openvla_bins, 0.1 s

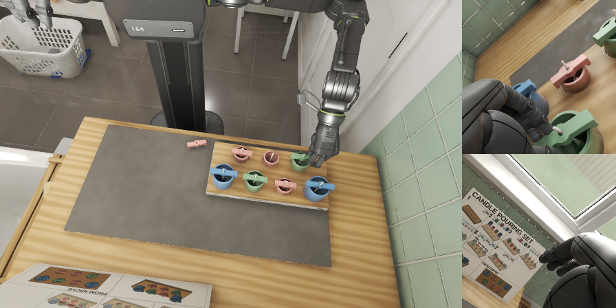R -204 -190 326, -11 57 82, -20 79 -58, 81, tips 13 -10 103, 18 89 104, 3 90 105, -11 90 102, -24 88 86. L 218 10 729, -10 48 87, 6 -87 49, 9, tips 12 -28 105, 20 -48 105, 5 -50 105, -9 -36 48, -18 -34 44. Base. Camera 713, 6 -48 -87

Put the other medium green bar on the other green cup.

128 128 128 128 128 128 255 128 128 128 128 128 128 128 128 128 128 128 128 128 128 128 128 128 128 128 128 128 0 127 132 130 129 126 129 128 127 129 128 128 128 128 128 128 128 128 128
